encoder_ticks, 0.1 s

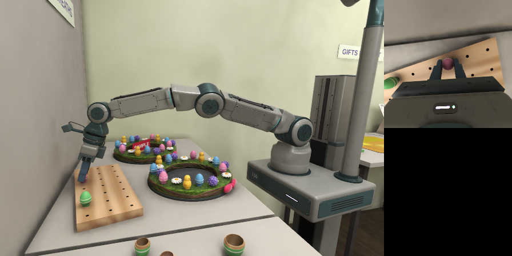R joints 3 68 -24 39 27 59 -13, 827 -138 48, 31 -4 -95, -13 -99 0, 28. Torso joints 465. Base. Camera 753 641 358, -37 -91 -19, -93 37 3
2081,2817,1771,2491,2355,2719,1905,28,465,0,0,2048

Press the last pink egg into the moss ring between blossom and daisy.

2080,2816,1771,2493,2355,2718,1905,14,465,0,0,2048
